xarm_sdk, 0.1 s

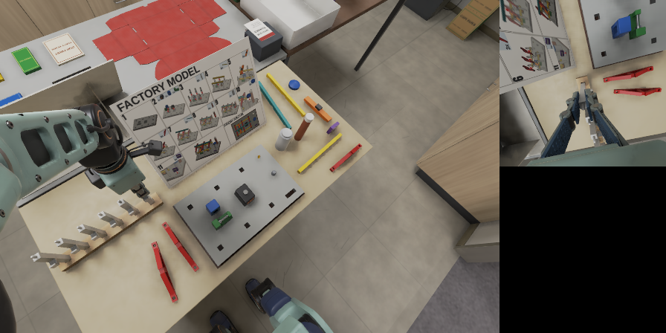R 532 -5 139, 0 1 -100, -100 -2 0, 13. Base. Camera 251 -55 741, 24 -32 -92, -63 -77 10
arm.set_servo_cartesian([532.4, -4.6, 139.3, -179.7, 0.4, -89.0])
arm.set_gripper_position(78)
base.move(0.0, 0.0, 0.0)

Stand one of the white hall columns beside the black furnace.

arm.set_servo_cartesian([532.5, -4.1, 155.5, -179.9, 0.4, -89.0])
arm.set_gripper_position(0)
base.move(0.0, -0.1, 0.0)
